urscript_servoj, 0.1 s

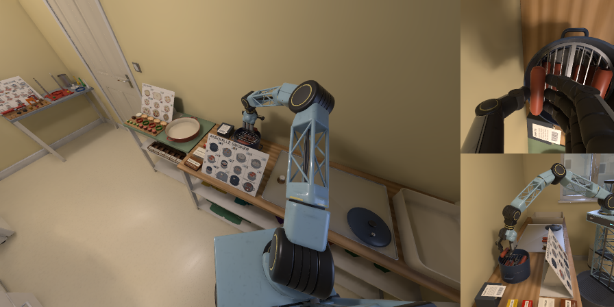R joints 24 60 39 73 -56 52 -112, 944 -94 182, 23 -18 -96, -75 59 -29, 24, tips 0 -24 175, 30 22 178, 0 22 178, -30 22 178. Torso joints 602. Base. Camera 18 193 932, 66 -9 -74, -13 -99 0
servoj([0.4209, 1.0390, 0.6742, 1.2764, -0.9802, 0.9137, -1.9627])
rq_move(216)
set_thumb([0.000, -0.024, 0.175])
set_index([0.030, 0.022, 0.178])
set_middle([0.000, 0.022, 0.178])
set_ring([-0.030, 0.022, 0.178])
set_torso([0.602])
set_base([0.000, 0.000, 0.0000])

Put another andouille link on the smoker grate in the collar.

servoj([0.4101, 1.0671, 0.6551, 1.2698, -0.9927, 0.8887, -1.9508])
rq_move(240)
set_thumb([0.000, -0.018, 0.174])
set_index([0.030, 0.018, 0.176])
set_middle([0.000, 0.019, 0.177])
set_ring([-0.030, 0.018, 0.177])
set_base([0.000, 0.000, -0.0003])
